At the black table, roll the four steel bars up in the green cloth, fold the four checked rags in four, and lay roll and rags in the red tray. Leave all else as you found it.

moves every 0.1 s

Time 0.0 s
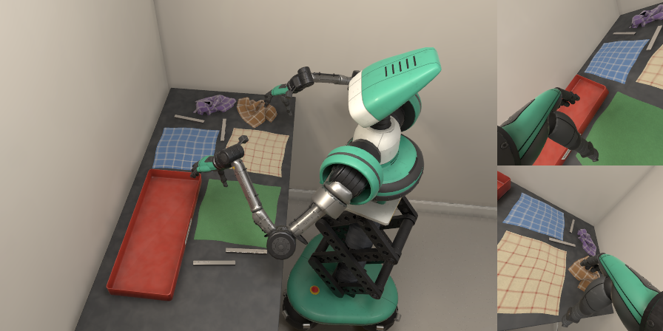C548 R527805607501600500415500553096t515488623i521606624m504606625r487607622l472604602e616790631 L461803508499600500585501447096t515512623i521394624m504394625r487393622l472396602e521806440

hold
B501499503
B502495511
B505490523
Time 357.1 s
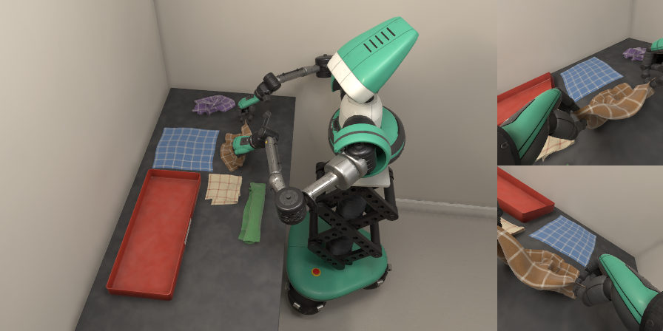C548 R491826610496598483400497507000t515540623i517555624m507545563r489543556l478542551e584796669 L489821560503595532599503484000t516458622i516445624m507455563r490457556l478458551e528777456

Re504535480
R500499500e503536476
Re502537473
Re501536469
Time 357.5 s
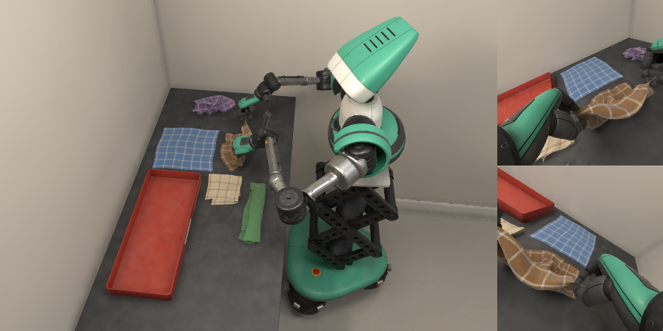C548 R492826610496598483400497507000t515540623i517555624m507545563r489543556l478542551e585810660 L489821560503595532599503484000t516458622i516445624m507455563r490457556l478458551e528778456

Re500535465
R499499500e500533461
Re499529461
hold
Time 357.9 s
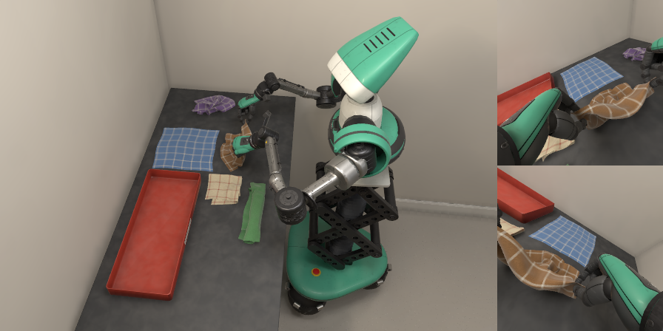C548 R491826610496598482400497507000t515540623i517555624m507545563r489543556l478542551e585823645 L489821560503595532599503484000t516458622i516445624m507455563r490457556l478458551e528777456

Re499508489
hold
hold
hold
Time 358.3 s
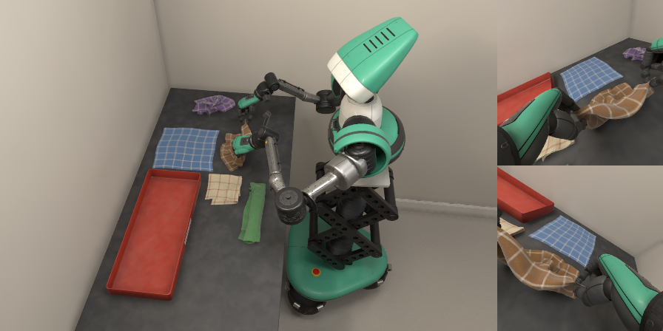C548 R491826610496598483400497507000t515540623i517555624m507545563r489543556l478542551e585825642 L489821560503595532599503484000t516458622i516445624m507455563r490457556l478458551e528778456

hold
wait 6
R501500501 L500499501
R500500503 L500499503 B499501500
R499500505 L499500506 B498504500
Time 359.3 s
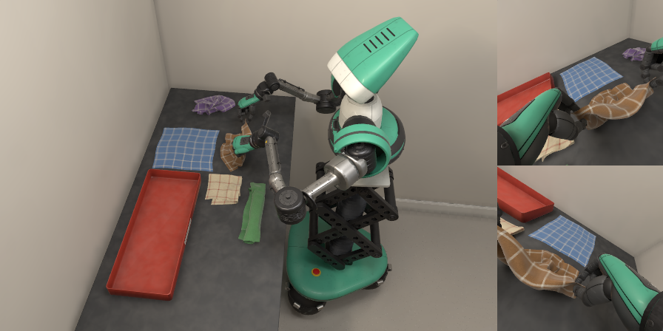C548 R491826611496598483400498507000t515540623i517555624m507545563r489543556l478542551e585825642 L489821561503595532599502484000t516458622i516445624m507455563r490457556l478458551e528778456

R499499508 L499500508 B497507500
R499499510 L499500510 B497510500
R498499512 L498499512501500500500 B496512501
R498500515 L497499515 B496514501
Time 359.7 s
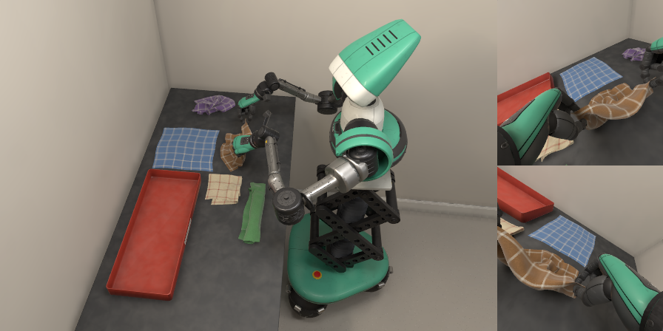C548 R491826611496598483400498506000t515540623i517555624m507545563r489543556l478542551e586824640 L489821561503594533599502484000t516458622i516445624m507455563r490457556l478458551e526779456

R498500516 L497500516 B495515501
R498500517500501501500 L498500517 B495515501
R497499516 L498500516 B495514501
R498499515 L498499514 B496513501
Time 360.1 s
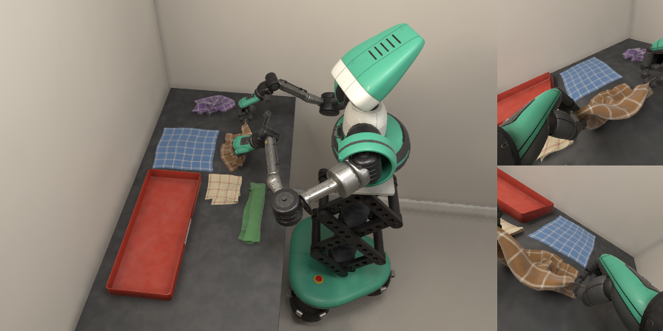C548 R492826611496598483400497507000t515540623i517555624m507545563r489543556l478542551e588823636 L489821561503594533599502484000t516458622i516445624m507455563r490457556l478458551e525780456

R498500514 L498499513 B496512501
R498500510 L498500510 B497510501
R499499507 L499499507 B498507501
R500500504 L499499505 B499504500
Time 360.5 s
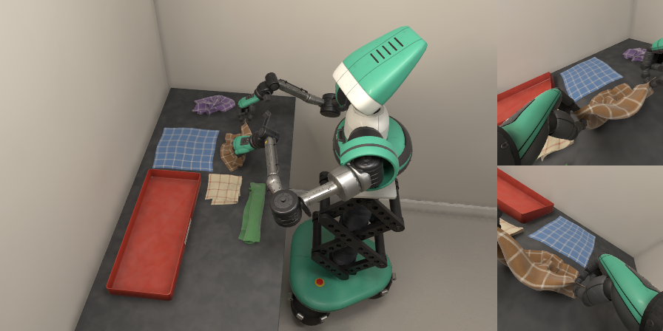C548 R491826610496598483400497507000t515540623i517555624m507545563r489543556l478542551e589822633 L489821560503594533599502484000t516458622i516445624m507455563r490457556l478458551e524780455

L499500503
Le499496500
hold
R500499500 L500499499
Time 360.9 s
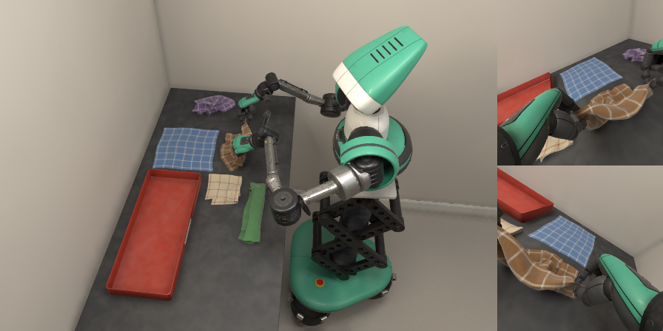C548 R492826611496598483400497507000t515540623i517555624m507545563r489543556l478542551e590822633 L489821561503594533599503484000t516458622i516445624m507455563r490457556l478458551e524779456

hold
hold
R500500500
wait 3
R502501500 L502502499
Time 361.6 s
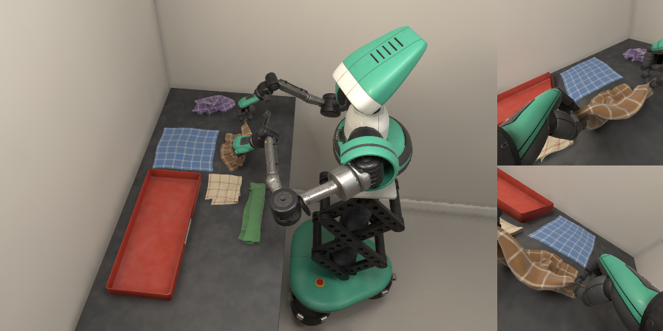C548 R491826611496598483400497507000t515540623i517555624m507545563r489543556l478542551e589822633 L489821561503594533599503484000t516458622i516445624m507455563r490457556l478458551e524779455

R505503501500500499500 L505504499
R509507501 L510508498499499499500
R512509501500499498500 L514512498498499498500
R515512502500499498500 L518515498497499498500
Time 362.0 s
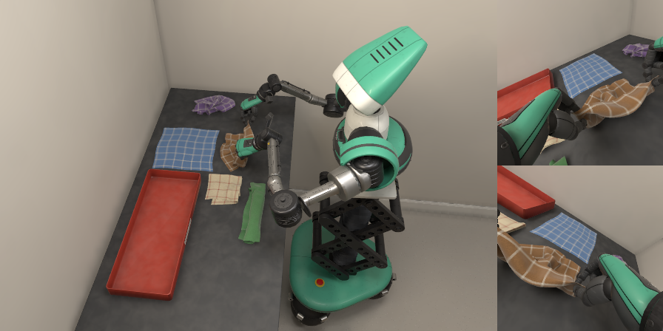C548 R495829611498598483400499506000t515540623i517555624m507545563r489543556l478542551e593823633 L493825560504595531599501485000t516458622i516445624m507455563r490457556l478458551e524781455

R516513502500499497500 L519516497497499498500
R517514502500499497500 L520517497498499498500
R516513502500499497500 L519517496498499498500
R516513501500498497500 L519516496498499498500
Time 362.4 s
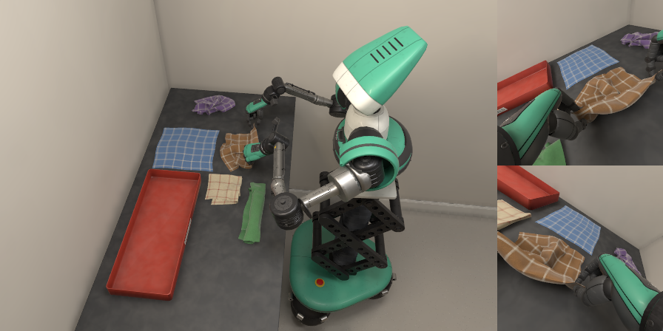C548 R502835612501599483400502505000t515540623i517555624m507545563r489543556l478542551e600823633 L501832558506596529599498487000t516458622i516445624m507455563r490457556l478458551e525784455

R515513501 L518515497498499498500e501504501
R514511500500498498500 L518514497498500498500
R514510500500499497500 L516511498498500498500
R513509499500498497500 L516511498
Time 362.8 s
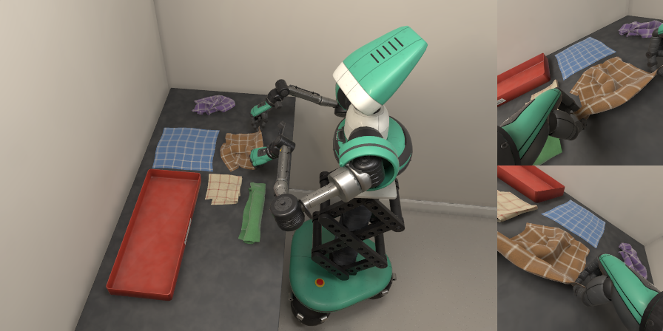C548 R508839612505598483400506503000t515540623i517555624m507545563r489543556l478542551e606823633 L508837557508596526599495488000t516458622i516445624m507455563r490457556l478458551e526786455

R513510499500498497500 L516511498499500498500
R512509498500498498500 L516511498
R513509498500499498500 L515510498499500498500
R512508498500499498500 L515509498
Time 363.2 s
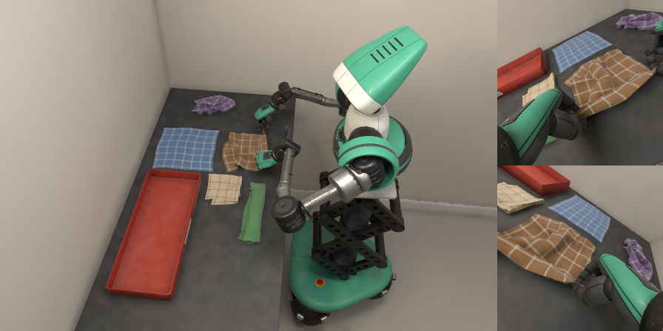C548 R513843612508598483400508500000t515540623i517555624m507545563r489543556l478542551e610823633 L514841556510596525599493488000t516458622i516445624m507455563r490457556l478458551e527789455

R511507499500498498500 L513509499499500499500
R508505500 L510507499
R505504500500499499500 L506504500500500499500
hold
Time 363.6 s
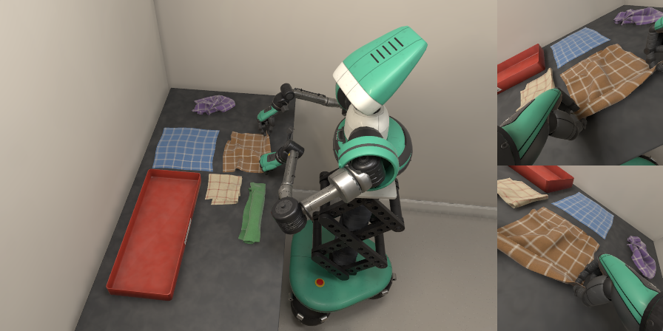C548 R516845611510598483401510498000t515540623i517555624m507545563r489543556l478542551e614823633 L518844556511596525599491488000t516458622i516445624m507455563r490457556l478458551e528791456

hold
hold
L501500500
hold
hold
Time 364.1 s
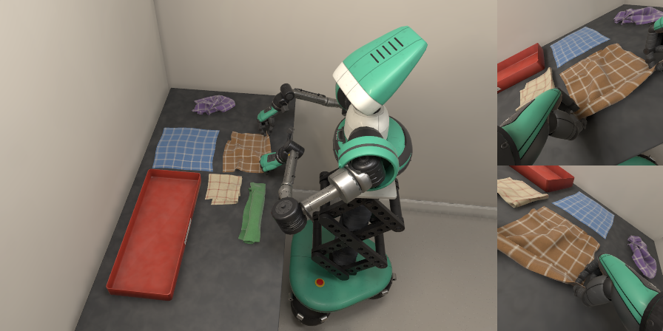C548 R516845611510598483401510498000t515540623i517555624m507545563r489543556l478542551e614823633 L518844556512596525599491488000t516458622i516445624m507455563r490457556l478458551e528791456

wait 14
R501500500t502513495i502487495 L501500499t501489495i502512495
R502500500500500499500t501509497i501491497m499500502r500500502l501499501 L502500499t501492497i502509497
R503499499t500499500i499500500m499500504r500499504l501497503 L503500499t500494498i501507498
R503499499t500494501i499505501m500498508r501497507l501498507 L503499500t500497499i501504499m500500502r500501502l500501501
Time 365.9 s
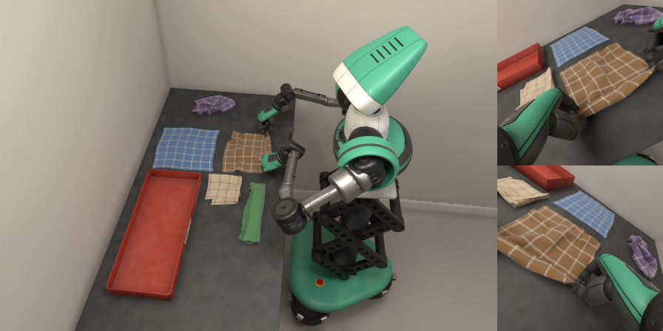C548 R517845611511598483401511498000t515539623i516555624m506544566r490542559l478539554e614823633 L519844556512596525599491488000t516458623i517445624m507455563r490458556l478458551e528791456

R503500500500500499500t500493501i499506501m500499508r500498507 L503499500t499504501i499498501m500501504r500502506l501502505
R503500500t500491501i499508501 L503500500t499511501i498492501m500501509l501502507e498497501
R503500500t500496500i499504500r500500502l500500502 L503500499t499509501i499494501m500501505l501501506
R503500499500500499500t500495500i499505500m500500502r500500501 L503500499t500511501i499491501m500500503r500500502
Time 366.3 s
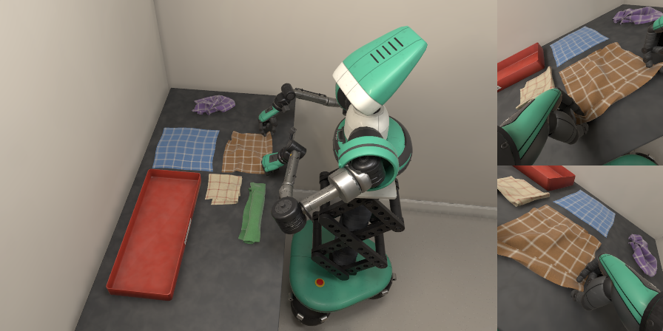C548 R518845611512598483401512499008t515530624i515563625m506544573r490540565l478539559e615823633 L520844556512596525599491488005t515468624i515439625m507457570r490459562l479461558e527791456

R503500499t500498500i500502500r500500501 L503499499t500504500i499497500m499500502r500500502l500500502
R503499499500500499500t500494500i500506500 L503500500t500507500i499493500r500500502
R504500500500500499500t500497500i500503500 L503499500t500502500i500498500m500500502r500500502
R506499500500500499500t500495500i500505500 L506499500t500505500i500494500m500500502r500500502
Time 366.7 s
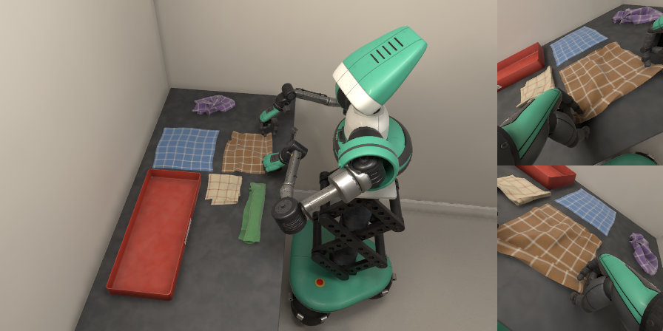C548 R519845611514598483401514499015t515526624i515568625m506543574r490540566l478539560e615822633 L521844556512596525599491488014t515474624i515433625m506456573r490460565l479461559e527791456

R508499499500500498500t500498500 L508499499t500502500i500497500m500500502r500500502
R511499498t500497500i500503500 L511499498t500504500i500496500
R513499498500500498500t500497500i499503500 L512498498
R513496498500500498500 L512496499t500503501i500498500
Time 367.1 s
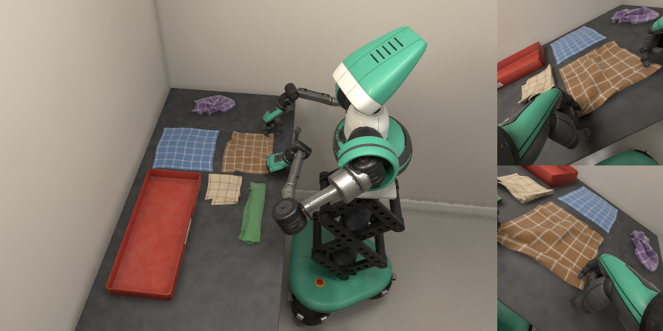C548 R524845610516597483401516499021t515522624i515572625m506543574r490540566l478539560e618822633 L525843555511596525599491488020t515478624i515429625m506456574r490460566l479461559e528792456

R510492499500501498500t500497500i500502500 L510493499t500503501i500498500
R506486499 L505486500499500501500i500498500
R502481499500502499500i500502500 L501480501i500498500
R500480499i500501500 L498480502499500501500
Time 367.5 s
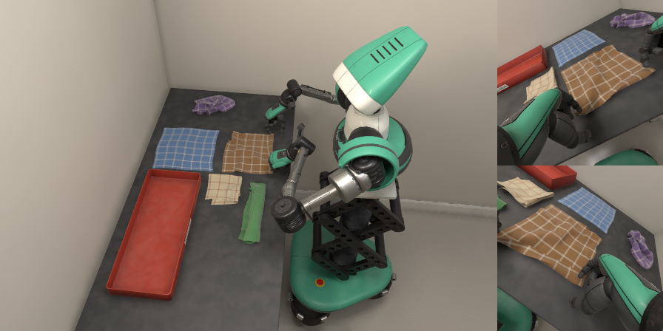C548 R526840610517597483401517500024t515520624i515574625m506543574r490540566l478539560e618821634 L527839555510596524599492488024t515480625i515426626m506456574r490460566l479461559e527791457

R500485500500502500500 L498485501499500501500e495491503
R500492500
L500497500
hold
hold
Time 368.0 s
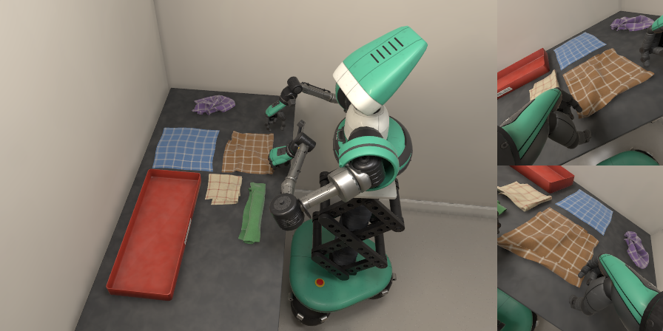C548 R526836610516597483401517502024t515520624i515574625m506543574r490540566l478539560e616821635 L527835555510597523599493488024t515480625i515426626m506456574r490460566l479461559e526788458

hold
R497500500 L497500500
R494500500500501501500 L492500501
R488501501500502502500 L485501502499500501500
R483501501500502503500 L479502503t501501500
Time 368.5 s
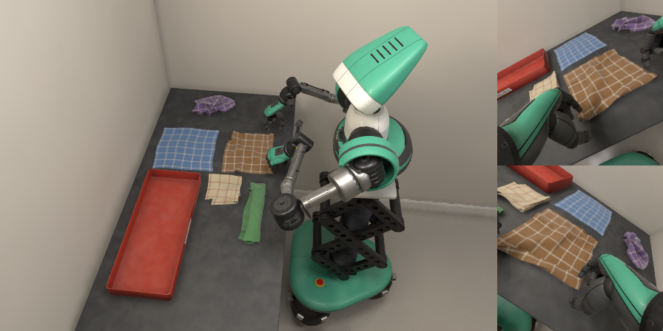C548 R523836610515597483401516503024t515520624i515574625m506543574r490540566l478539560e615821635 L524835556509597523599493488024t515480625i515426626m506456574r490460566l479461559e526788458

R479502501500502503500 L474503504498500502500
R476502501500503504500 L470503505
R475503501500503505500 L469503506498501502500e496494505
R475503501500503505500t501499500i500501500 L468503506498500502500i500499500e495493505
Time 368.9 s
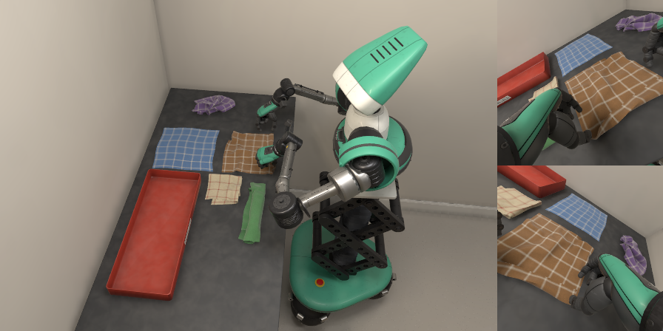C548 R514837610510598482401511507024t515520624i515574625m506543574r490540566l478539560e609822635 L512836557508598520599495488025t515481625i515426626m506456574r490460566l479461559e525787459

R475503501500503505500 L468502505498500502500
R475503501501503505500t500499500 L469502505499500502500
R477502501501503505500 L472502504499500502500
R480502501500503504500 L476502504499500502500
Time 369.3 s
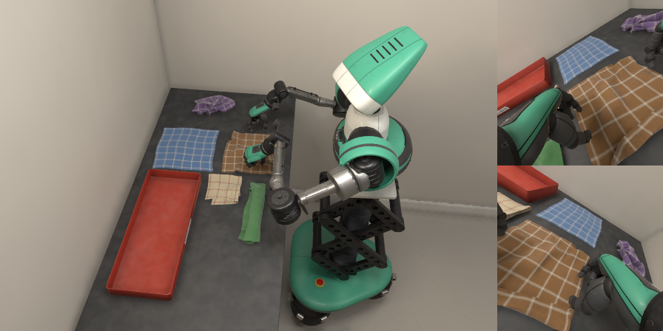C548 R504839611503598483401505510026t515519624i515575625m506543574r490540566l478539560e603824633 L500837559505598518599497487025t515481625i515425626m506456574r490460566l479461559e523785462

R486501501500502503500 L482502503
R491500500500501502500 L489501502
L495500501500500501500
hold
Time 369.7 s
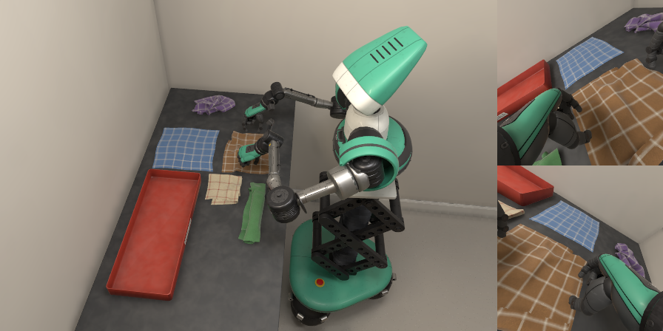C548 R499839611500598482401502512026t515519624i515575625m506543574r490540566l478539560e600824632 L495838560504598517599498487025t515481625i515425626m506456574r490460566l479461559e523785463

hold
R500500500
hold
R500501500 L500502499
R501503500 L501504499
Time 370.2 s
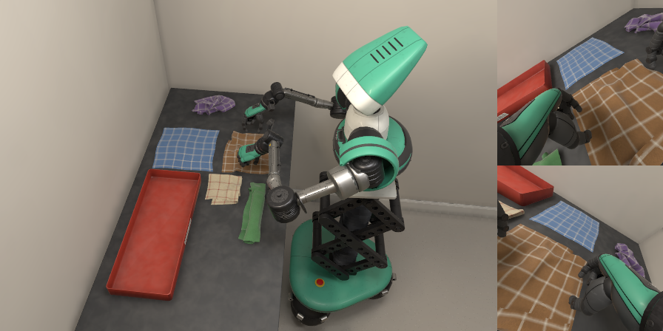C548 R499839611500598482401502512026t515519624i515575625m506543574r490540566l478539560e600824632 L494838560504598517599499487025t515481625i515425626m506456574r490460566l479461559e523785463

R502507501 L502507498
R502511501 L502511498e501501499
R502514501 L502513497
R502515501 L502514498
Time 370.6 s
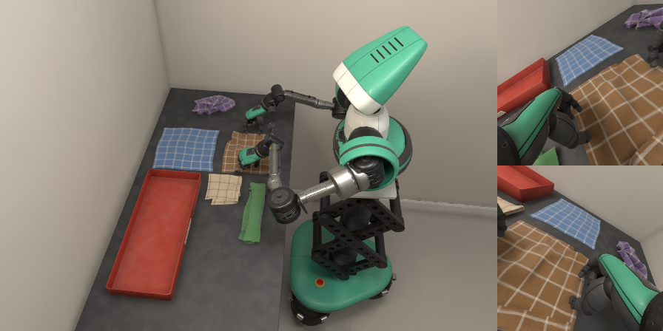C548 R500843611500598482401502512026t515519624i515575625m506543574r490540566l478539560e603825631 L495842560504598517599499487025t515481625i515425626m506456574r490460566l479461559e523786463

R502513501 L502513498
R501509501 L501510498
R500505500 L501505498
R501504500 L501503499
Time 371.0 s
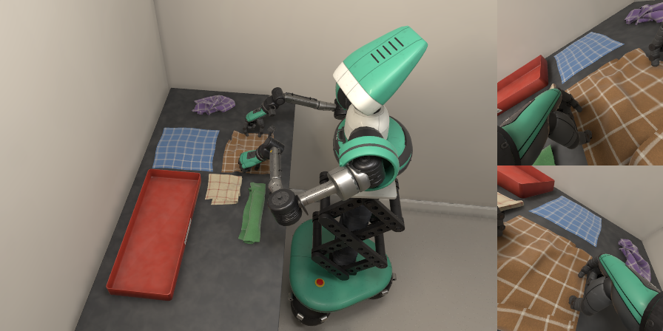C548 R500847612499598482401502512026t515519624i515575625m506543574r490540566l478539560e604825631 L495846559503598517599499487025t516481625i516425625m506456574r490460566l479461559e524788462

Lt499501499
hold
Li499500500
Rt500502500i500498500 Lt499498500i499502500
Rt500506499i500494499m500500499 Lt500493499i500506499m500500499r500500499
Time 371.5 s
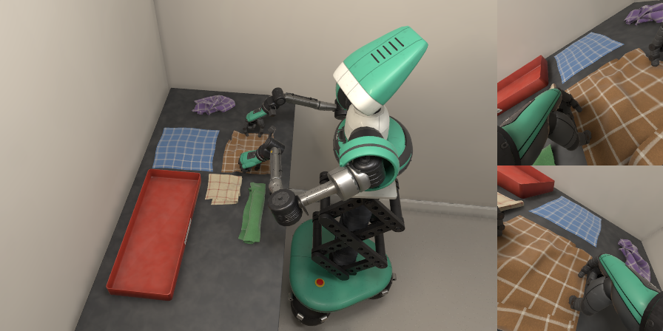C548 R501847612499598483401501512025t515519624i515575625m506543574r490540566l478539560e605825631 L496846559503598518599499487025t515481624i515425625m506456574r490460566l479461559e524788462

Rt501513498i501487498m500500497r500500497l501500497 Lt501486498i501514498m500500497r500500497l500500498
Rt501518496i502482496 Lt501482496i502518496l501500497
Rt501517496i502484496m500500497r500500497 Lt501486497i502515497m500500497r500500497
Rt501509498i501492498m500500497r500500497l501501497 Lt500494499i500506499m500500497r500500497l501499498
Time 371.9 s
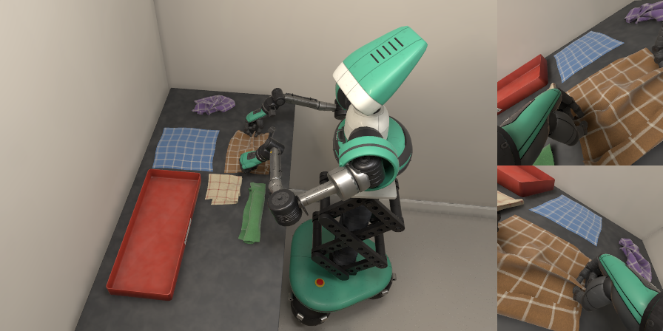C548 R501848612500598482401502512000t516538620i517556621m506543571r490540563l479539557e605825631 L496846559504598517599499487000t516463621i517444622m506457570r490460562l479461556e524788462

Rt500500501i500500501m500500497 Lt499501501i499499501m500500497r500500497l500500498
Rt499497502i499503502l500500499 Lt499503502i499497502r500500499
Rt499493503i499506503m500500502r500500502l501500502 Lt499507502i499493502m500500502r500500502l501500501
Rt499489503i498511503m500499504r500501504l500500503 Lt500510502i499490502m500501504r500500504l500500502
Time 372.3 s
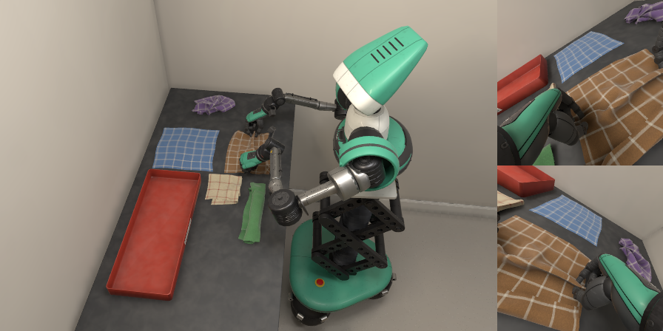C548 R501847612500598482401502512001t516535622i517559623m507543570r490540562l479540556e605825631 L496846559504598517599499487003t515467622i516440624m506457570r490460562l479460556e524788462

Rt499488503i498511503r500500504l500500503 Lt500510502i499489502m500501504r500500504
Rt499489502i498511502m500500502 Lt500509502i499491502m500500502l500500502
Rt499492501i498509502m500501502r500500502l500500502 Lt499507501i499492501m500499502r500500502l500500502
Rt499493500i499509501 Lt499505501i499493501
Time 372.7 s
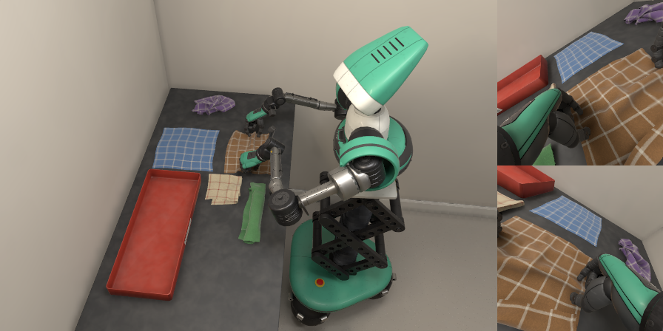C548 R501847612499598482401502512016t515524625i515567625m507543573r490540566l479539559e604825631 L496846559503598518599499487017t515476624i515432625m506457573r490460566l479460558e524788462

Ri499508501 Li499494501l500500501
hold
Rt500499500i499507501
Rt500502500i500502500 Lt500497500i499500500
Rt501513498i501491498m500500499r500500498l500500499 Lt501489498i501508498m500500499r500500499
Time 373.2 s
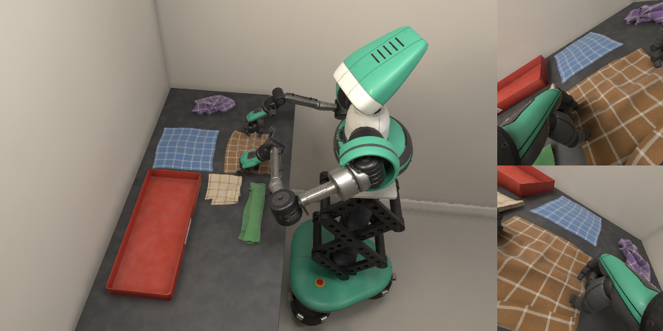C548 R501847612499598482401501512020t515522624i515569625m507544574r490540566l479540560e605825631 L496846559503598518599499487018t515477625i515430625m506456574r490460566l479460559e524788462

Rt502524494i503480494m500500497r500500497l500500497 Lt501482496i502516496m500500497r500500497l500500497
Rt503530489i504472489r500500497 Lt501481494i502518495
Rt502520493i503482493m500500497r500500497l501501497 Lt500488496i501511497m500500497r500500497l501499497
Rt500509498i501492498m500500497r500500497 Lt500498500i500501500m500500497r500500497l501499498
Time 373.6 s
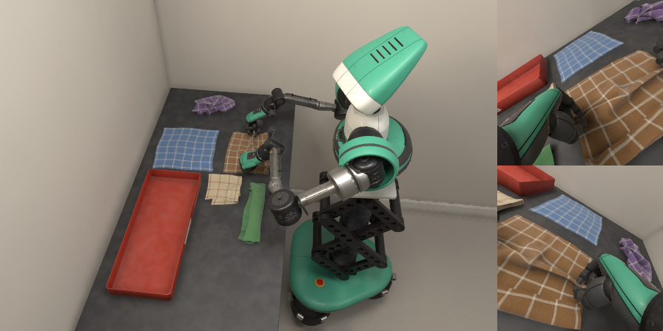C548 R501848612500598482401502512000t516539621i517554621m507544571r490540563l479540556e605825631 L496846559504598517599498487000t516461621i517445622m507456571r490460563l479460556e524788462

R500500500t500505499i500495500m500500497r500500497l501501498 Lt500500501i500499501m500500497r500500497l501499498
Rt500504500i500496500m500500497r500500497l500500498 Lt500501501i500498501m500500497r500500497l500500498
Rt500503500i500497500m500500497l500500498 Lt500500501i500500501m500500497r500500497l500500498
Rt500501500i500499500m500500497r500501497l500500498 Lm500500497l500500498
